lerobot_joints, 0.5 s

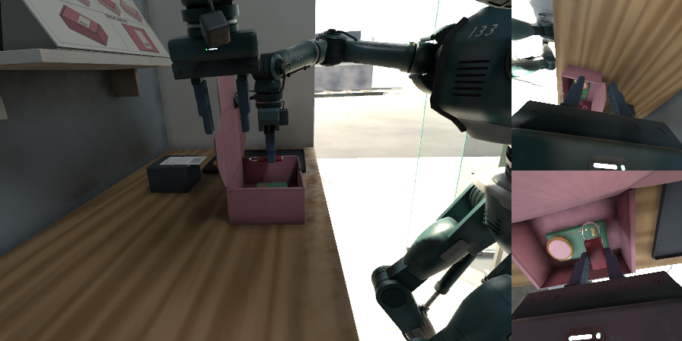R joints 101 11 -106 74 -75 81 -123, 515 -23 102, -1 0 -100, 5 -100 0, 29. L joints 111 41 -101 67 -65 94 -60, 554 261 233, -2 -21 -98, 100 5 -3, 44. Torso joints 348. Base. Camera 453 685 303, 14 -94 -32, -99 -13 -5
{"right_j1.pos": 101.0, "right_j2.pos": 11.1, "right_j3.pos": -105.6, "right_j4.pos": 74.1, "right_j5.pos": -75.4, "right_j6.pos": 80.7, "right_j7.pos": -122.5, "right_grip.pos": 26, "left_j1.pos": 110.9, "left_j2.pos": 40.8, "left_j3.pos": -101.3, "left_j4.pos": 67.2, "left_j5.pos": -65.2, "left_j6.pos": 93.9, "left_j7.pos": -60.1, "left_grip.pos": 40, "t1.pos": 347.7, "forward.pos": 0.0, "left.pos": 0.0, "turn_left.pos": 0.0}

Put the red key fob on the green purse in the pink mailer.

{"right_j1.pos": 95.4, "right_j2.pos": 10.6, "right_j3.pos": -108.1, "right_j4.pos": 73.5, "right_j5.pos": -79.3, "right_j6.pos": 75.6, "right_j7.pos": -122.1, "right_grip.pos": 22, "left_j1.pos": 110.9, "left_j2.pos": 40.8, "left_j3.pos": -101.3, "left_j4.pos": 67.3, "left_j5.pos": -65.2, "left_j6.pos": 93.9, "left_j7.pos": -60.1, "left_grip.pos": 40, "t1.pos": 347.8, "forward.pos": 0.0, "left.pos": 0.0, "turn_left.pos": 0.0}
